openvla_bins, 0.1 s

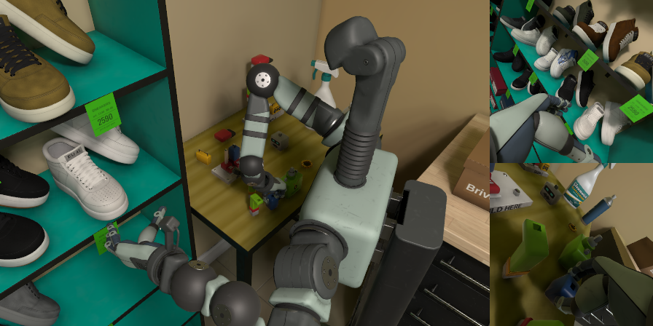R 92 119 1299, -1 75 66, 80 -39 45, 28, tips 13 18 104, 20 59 105, 5 59 105, -8 34 51. L -196 104 711, -16 -56 81, 94 -34 -5, 81, tips 13 10 103, 18 -89 104, 3 -89 105, -11 -90 102. Base. Camera 986, 1 -75 -66

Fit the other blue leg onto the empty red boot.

128 128 128 128 128 128 42 128 128 128 128 128 128 128 128 128 128 128 128 128 128 128 128 128 128 255 128 128 128 128 128 128 128 128 128 128 128 128 128 128 128
